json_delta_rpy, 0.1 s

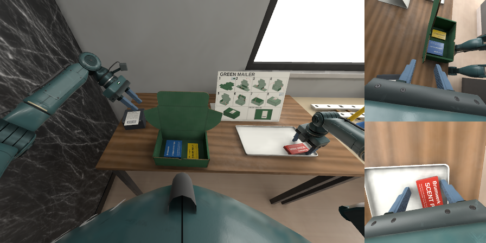R 471 -630 20, 3 -23 -97, -99 -15 0, 74. L 542 201 238, -6 -60 -80, -100 6 3, 46. Base. Head 0 45. Camera 111 0 565, 71 0 -71, 0 -100 0

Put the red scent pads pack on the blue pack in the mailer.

{"right": {"position": {"x": -0.2, "y": -0.1, "z": -0.6}, "rotation": {"roll": 0.0, "pitch": -0.4, "yaw": 0.0}, "grip": 0.63}}
